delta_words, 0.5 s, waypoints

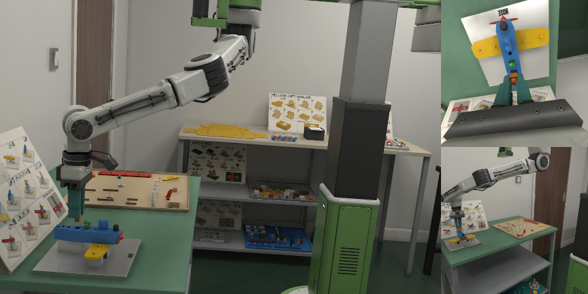R -326 409 1113, -1 100 0, -2 0 -100, 15. Base. Camera 528, 1 20 98, 100 -7 0

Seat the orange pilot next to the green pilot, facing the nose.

R left 1 down 4 tipaway 0 close 15 B500500500
